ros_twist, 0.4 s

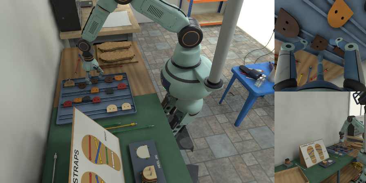R 505 -159 34, 0 0 -100, 100 -2 0, 59, tips 0 -37 147, 32 19 147, -32 19 147. Base. Camera 460 800 797, -18 -70 -69, -97 24 0

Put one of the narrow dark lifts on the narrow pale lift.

twist: {linear: {x: 0.000, y: 0.001, z: -0.026}, angular: {x: 0.00, y: 0.00, z: 0.00}}
gripper: {position: 0.059}
thumb: {thumb_x: 0.000, thumb_y: 0.000, thumb_z: 0.000}
index: {index_x: 0.000, index_y: 0.000, index_z: 0.000}
middle: {middle_x: 0.000, middle_y: 0.000, middle_z: 0.000}
cmd_vel: {linear: {x: 0.000, y: 0.000}, angular: {z: 0.000}}
